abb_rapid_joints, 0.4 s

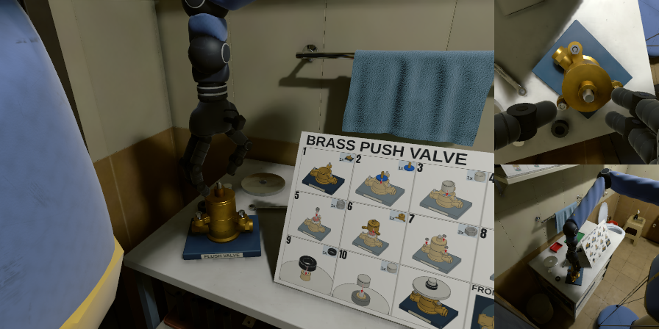R joints 93 17 -114 109 -67 -5 28, 632 25 954, -1 0 -100, -89 46 1, 57, tips 0 -32 159, 15 50 178, -15 46 176. Torso joints 868. Camera 69 -281 1276, 84 36 -42, 37 -93 -4
MoveAbsJ [92.7,16.5,-114.4,108.8,-67.1,-4.7,28.2], vmax, fine, tool0;
g_MoveTo 57.4;
Set_thumb [0.0,-32.1,159.1];
Set_index [15.2,49.9,177.7];
Set_middle [-15.2,45.7,176.4];
Set_torso [868.4];

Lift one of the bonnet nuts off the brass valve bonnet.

MoveAbsJ [91.7,16.1,-112.8,106.8,-68.6,-4.9,40.7], vmax, fine, tool0;
Set_thumb [0.0,-34.4,163.5];
Set_index [15.2,48.3,177.8];
Set_middle [-15.2,43.7,175.9];
